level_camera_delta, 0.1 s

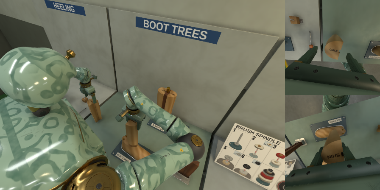R -26 597 418, 0 100 0, -86 0 51, 52. L -352 678 697, 0 100 0, 76 0 -65, 94. Base. Camera 917, 2 67 74, 100 -3 0

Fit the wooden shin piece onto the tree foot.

R500504499500500500490 L500500500 B500500500
